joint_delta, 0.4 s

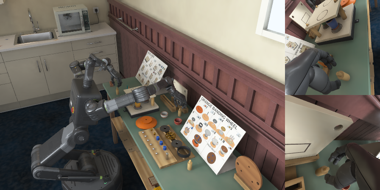R joints 130 22 -123 67 -98 74 -93, 720 -234 89, 0 0 -100, 74 -68 0, 32, tips 15 24 124, 24 70 125, 6 71 125, -10 40 66, -21 39 60. L joints 102 95 -70 130 113 -67 -19, 378 297 94, 0 0 -100, -58 82 0, 36, tips 15 -21 125, 24 -73 125, 6 -72 126, -10 -40 66, -21 -39 60. Torso joints 116. Base. Camera -83 -1591 1120, 30 81 -51, 93 -37 -4

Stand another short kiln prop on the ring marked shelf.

R468502489514475474534493t500504501i500495501m500495501r500500501l500500501 L500500500500500500499501t500500500i500500500r500500499l500500500 B500500500
